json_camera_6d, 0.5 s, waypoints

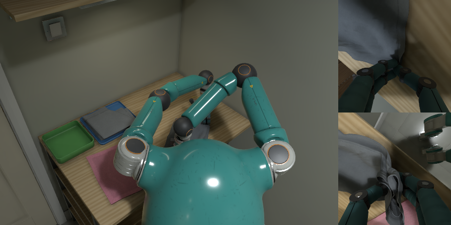R 50 190 1221, 0 59 81, -16 80 -58, 0, tips 0 -10 145, 12 4 147, -12 5 147. L 190 47 1433, 7 91 42, 14 -43 89, 0, tips 0 6 146, 12 -3 147, -12 -3 147. Base. Camera 1820, 4 -74 -67
{"right": {"position": [0.050, 0.190, 1.221], "rotation": [0.987, 0.134, -0.092, -0.163, 0.799, -0.579], "gripper": 0.000, "thumb": [0.000, -0.010, 0.145], "index": [0.012, 0.004, 0.147], "middle": [-0.012, 0.005, 0.147]}, "left": {"position": [0.190, 0.047, 1.433], "rotation": [-0.987, 0.005, 0.159, 0.142, -0.425, 0.894], "gripper": 0.000, "thumb": [0.000, 0.006, 0.146], "index": [0.012, -0.003, 0.147], "middle": [-0.012, -0.003, 0.147]}, "base": [0.000, 0.000, 0.000]}

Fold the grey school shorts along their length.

{"right": {"position": [0.050, 0.190, 1.221], "rotation": [0.987, 0.135, -0.093, -0.163, 0.799, -0.579], "gripper": 0.000, "thumb": [0.000, 0.016, 0.131], "index": [0.012, -0.016, 0.136], "middle": [-0.012, -0.016, 0.136]}, "left": {"position": [0.189, 0.029, 1.413], "rotation": [-0.987, 0.004, 0.160, 0.143, -0.425, 0.894], "gripper": 0.000, "thumb": [0.000, -0.011, 0.137], "index": [0.012, 0.011, 0.140], "middle": [-0.012, 0.011, 0.140]}, "base": [0.000, 0.000, 0.000]}
